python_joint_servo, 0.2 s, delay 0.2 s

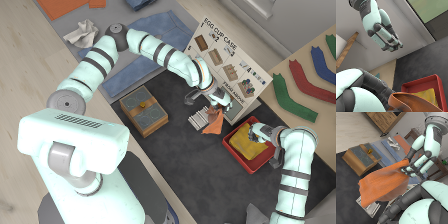R joints 65 44 -41 81 130 -97 -19, 513 -115 318, 0 3 -100, -4 100 3, 0, tips 12 37 104, 19 44 105, 3 43 105. L joints 78 51 -65 107 92 -66 42, 485 36 322, 2 -3 -100, -62 78 -4, 0, tips 13 -37 102, 19 -49 105, 4 -50 105. Torso joints 321. Base. Camera 87 -229 1228, 24 36 -90, 82 -57 0
right.servo_j([1.142, 0.765, -0.715, 1.419, 2.270, -1.700, -0.331])
right.gripper.move(0.000)
right.move_thumb(0.012, 0.037, 0.104)
right.move_index(0.019, 0.044, 0.105)
right.move_middle(0.003, 0.043, 0.105)
left.servo_j([1.359, 0.889, -1.128, 1.864, 1.601, -1.158, 0.728])
left.gripper.move(0.000)
left.move_thumb(0.013, -0.037, 0.102)
left.move_index(0.019, -0.049, 0.105)
left.move_middle(0.004, -0.050, 0.105)
torso.move(0.321)
base.move(0.000, 0.000, 0.000)

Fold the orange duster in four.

right.servo_j([1.141, 0.766, -0.715, 1.420, 2.270, -1.701, -0.330])
right.move_thumb(0.013, 0.040, 0.103)
right.move_index(0.018, 0.041, 0.105)
right.move_middle(0.004, 0.042, 0.105)
left.servo_j([1.360, 0.889, -1.128, 1.865, 1.601, -1.159, 0.729])
left.move_thumb(0.014, -0.047, 0.098)
left.move_index(0.017, -0.041, 0.101)
left.move_middle(0.004, -0.047, 0.103)
base.move(0.000, 0.000, 0.001)
